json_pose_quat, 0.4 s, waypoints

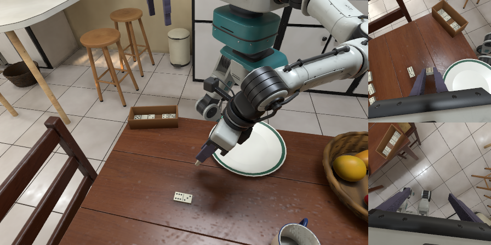R 375 -148 267, 0 0 -100, 0 -100 0, 128. L 553 406 107, 23 -32 -92, -87 -50 -4, 24. Camera 761 665 567, -35 -60 -72, -84 54 -4
{"right": {"position": [0.375, -0.148, 0.267], "rotation": [0.000, -1.000, 0.000, -0.001], "gripper": 0.128}, "left": {"position": [0.553, 0.406, 0.107], "rotation": [0.083, 0.845, -0.495, 0.183], "gripper": 0.024}}

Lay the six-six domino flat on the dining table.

{"right": {"rotation": [0.000, -1.000, 0.001, 0.000]}, "left": {"position": [0.556, 0.484, 0.089], "rotation": [0.092, 0.890, -0.392, 0.214], "gripper": 0.022}}
